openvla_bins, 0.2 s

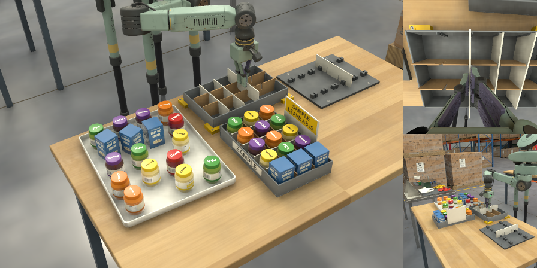R 150 -191 1697, 4 78 63, -85 36 -39, 2. Base. Camera 1009, -4 -78 -63

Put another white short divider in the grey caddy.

129 136 134 128 128 128 0 128 128 128
